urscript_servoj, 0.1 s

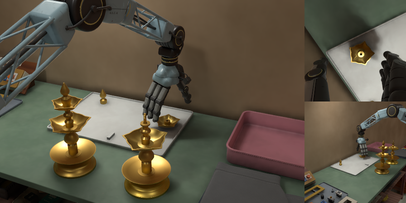R joints -15 62 0 59 0 60 -163, 911 231 76, 1 1 -100, -100 3 -1, 152, tips 0 -93 176, 30 90 178, 0 91 178, -30 91 178. Torso joints 487. Base. Camera 47 -746 780, 55 69 -46, 78 -63 -2
servoj([-0.2631, 1.0739, 0.0015, 1.0215, 0.0029, 1.0393, -2.8500])
rq_move(0)
set_thumb([0.000, -0.093, 0.176])
set_index([0.030, 0.090, 0.178])
set_middle([0.000, 0.091, 0.178])
set_ring([-0.030, 0.091, 0.178])
set_torso([0.487])
set_base([0.000, 0.000, 0.0000])

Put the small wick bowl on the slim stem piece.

servoj([-0.2615, 1.0706, 0.0039, 1.0313, 0.0005, 1.0330, -2.8580])
set_thumb([0.000, -0.088, 0.176])
set_index([0.030, 0.085, 0.178])
set_middle([0.000, 0.086, 0.178])
set_ring([-0.030, 0.086, 0.178])
